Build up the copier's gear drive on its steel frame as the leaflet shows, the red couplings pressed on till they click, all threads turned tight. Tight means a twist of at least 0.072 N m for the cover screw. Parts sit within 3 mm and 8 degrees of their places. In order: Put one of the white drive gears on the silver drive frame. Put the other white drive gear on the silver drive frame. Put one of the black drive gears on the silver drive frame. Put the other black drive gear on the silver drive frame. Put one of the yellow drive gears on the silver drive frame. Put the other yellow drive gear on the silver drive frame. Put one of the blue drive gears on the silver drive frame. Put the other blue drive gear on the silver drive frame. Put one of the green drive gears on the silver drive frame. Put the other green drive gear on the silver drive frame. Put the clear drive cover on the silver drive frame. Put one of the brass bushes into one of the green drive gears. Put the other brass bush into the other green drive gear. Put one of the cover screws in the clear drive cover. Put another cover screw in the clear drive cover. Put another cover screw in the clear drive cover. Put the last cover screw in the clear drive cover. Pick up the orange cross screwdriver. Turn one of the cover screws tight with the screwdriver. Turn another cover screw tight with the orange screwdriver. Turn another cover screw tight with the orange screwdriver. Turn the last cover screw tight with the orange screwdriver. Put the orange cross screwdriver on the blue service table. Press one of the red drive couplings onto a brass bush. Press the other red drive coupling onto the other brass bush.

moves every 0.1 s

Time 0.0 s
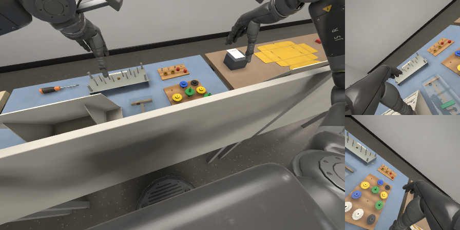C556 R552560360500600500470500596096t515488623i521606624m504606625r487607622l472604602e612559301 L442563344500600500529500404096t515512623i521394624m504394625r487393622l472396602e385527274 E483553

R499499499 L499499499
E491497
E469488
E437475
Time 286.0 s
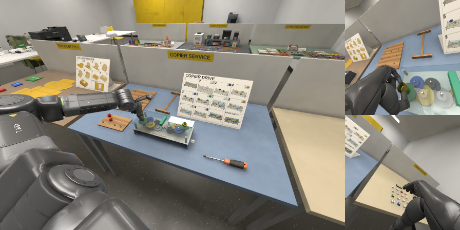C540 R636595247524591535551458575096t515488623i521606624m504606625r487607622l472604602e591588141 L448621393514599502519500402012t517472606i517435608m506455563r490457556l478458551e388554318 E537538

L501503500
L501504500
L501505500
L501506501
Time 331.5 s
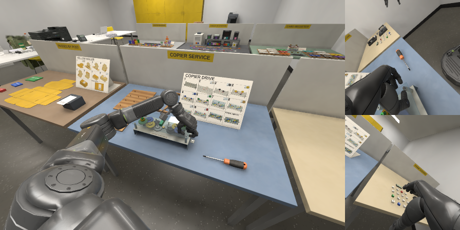C540 R636595247524591535551458575096t515488623i521606624m504606625r487607622l472604602e590588141 L511626360497600501407497538010t518471606i518435608m506456574r490460566l478461559e423587337 E537538

L499488500
L500490500
L500493500
hold
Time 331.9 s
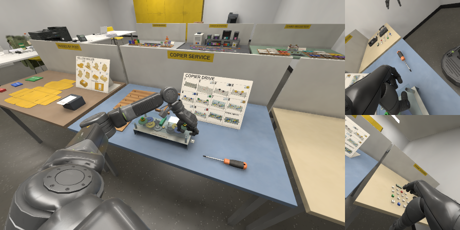C540 R636595247524591535551458575096t515488623i521606624m504606625r487607622l472604602e590588141 L511622360497600501407497538013t518473606i518434608m506456574r490460566l478461559e423586338 E537538

hold
hold
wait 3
L498495500t500498500i500501500
L493492500500499500500
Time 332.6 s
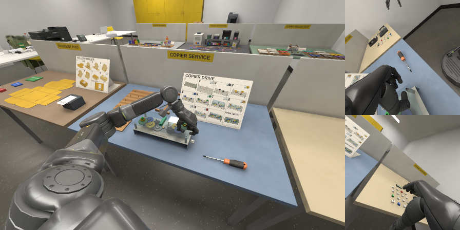C540 R636595247524591535551458575096t515488623i521606624m504606625r487607622l472604602e590588141 L510621360497600501407497538012t518472607i518434608m506456574r490460566l478461559e423586338 E537538

L474495499500493499500
L454501497500487499500
L442505496500484500500e438468473
L441505496500484500500
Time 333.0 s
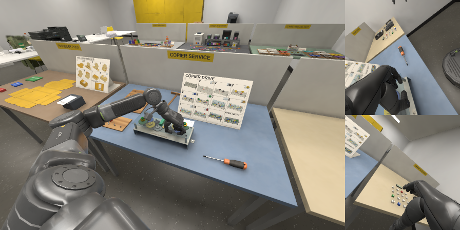C540 R636595247524591535551458575096t515488623i521606624m504606625r487607622l472604602e591588141 L492622359497600501402497521011t518471606i518435608m506456574r490460566l478461559e406578331 E537538

L441506496500484500500
L443506496500484499500
L443506496500484499500
L443505497500484500500
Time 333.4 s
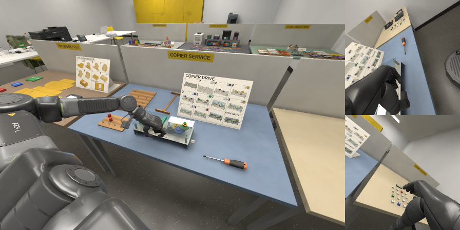C540 R636595247524591535551457575096t515488623i521606624m504606625r487607622l472604602e591588141 L468624357498600501400498498011t518471606i518435608m506456574r490460566l478461559e388553318 E537538

L443505498500484500500
L442506499500484500500
L444506503500484500500
L448506511500484500500
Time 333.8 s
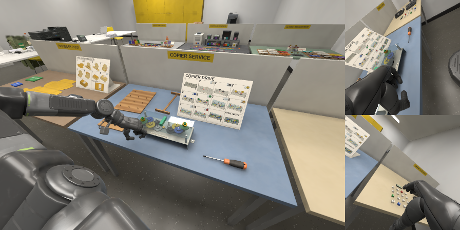C540 R636595247524591535551457575096t515488623i521606624m504606625r487607622l472604602e591588142 L445627357498600501403499475011t518471606i518435608m506456574r490460566l478461559e383535306 E537538

L453506524500484500500
L459506535499484500500
L461506542499484500500
L462506543500484500500
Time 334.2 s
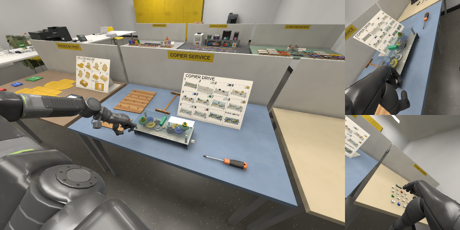C540 R636595247524591535551458575096t515488623i521606624m504606625r487607622l472604602e591588141 L428629371499600499411499454011t518471606i518435608m506456574r490460566l478461559e382537304 E537538

L462505543501484500500
L462505543500484500500
L462505542500484500500
L462506543500483500500
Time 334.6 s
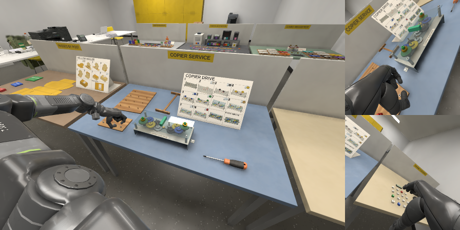C540 R636595247524591535551457575096t515488623i521606624m504606625r487607622l472604602e591588141 L412632389500600499424500435011t518471606i518435608m506456574r490460566l478461559e383545309 E537538

L462506543501484500500
L464506542501484500500
L471506533501488500500
L480507524500491501500
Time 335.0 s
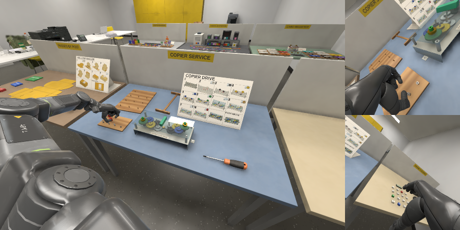C540 R636595247524591535551458575096t515488623i521606624m504606625r487607622l472604602e591588141 L398635404501600500438501421011t518471606i518435608m506456574r490460566l478461559e387555316 E537538

L490507512500495501500
L498505505
L501503501
L502502500
